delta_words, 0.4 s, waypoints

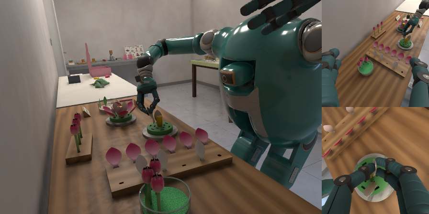R -65 277 822, 6 74 -67, -93 28 22, 0, tips 0 -7 145, 12 8 146, -12 6 147. L 176 -16 392, -76 50 42, 55 13 83, 126, tips 0 75 145, 12 -74 147, -12 -74 147. Base. Camera 1159, -2 31 95, 100 6 0

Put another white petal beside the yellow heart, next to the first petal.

R right 2 down 5 away 6 ccw 1 open 1t500505498i500496498m500495498 L right 0 tipaway 0 B500500500
